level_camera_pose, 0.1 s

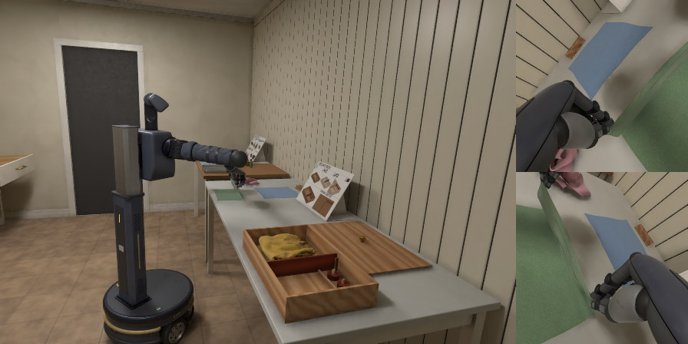R -114 509 1958, 9 99 3, 59 -8 80, 0, tips 16 42 125, 22 51 126, 6 53 126, -13 47 122, -28 49 109. L -178 509 2191, 10 99 3, -99 9 3, 0, tips 14 -49 122, 23 -53 126, 2 -47 124, -12 -47 122, -28 -49 109. Base. Camera 605, 1 21 98, 100 -4 0
R471627739509599503559492580000t500500500i500500500m500500500r500500500l500500500 L455627798510599503401509503000t500500500i500500500m500500500r500500500l500500500 B500500500

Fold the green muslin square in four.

R467631738515599505559487580000t504538478i497478489m499488494l500501500 L451631797515599505401515504000t506469481i495525488m502507496r500499500
